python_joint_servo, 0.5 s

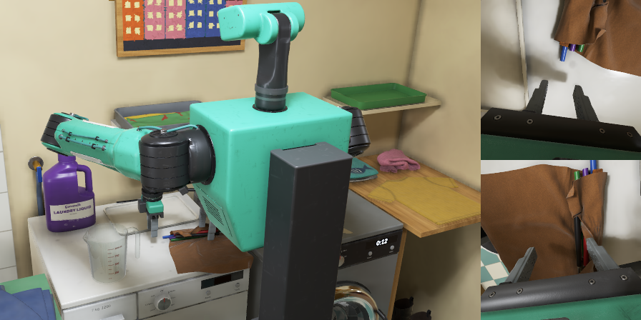R joints 54 30 -84 103 58 -80 -10, 494 -69 53, 0 9 -100, 99 -13 -1, 82. L joints 84 21 -122 90 80 -55 -23, 578 88 49, 6 -1 -100, -99 13 -6, 42. Torso joints 801. Base. Camera -1005 691 991, 80 -47 -38, -49 -87 5
right.servo_j([0.945, 0.523, -1.458, 1.789, 1.019, -1.400, -0.181])
right.gripper.move(0.082)
left.servo_j([1.473, 0.367, -2.121, 1.566, 1.393, -0.958, -0.404])
left.gripper.move(0.042)
torso.move(0.801)
base.move(0.000, 0.000, 0.000)

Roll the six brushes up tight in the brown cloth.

right.servo_j([0.983, 0.491, -1.427, 1.651, 1.066, -1.399, -0.264])
left.servo_j([1.502, 0.385, -2.132, 1.594, 1.407, -0.957, -0.405])
left.gripper.move(0.055)
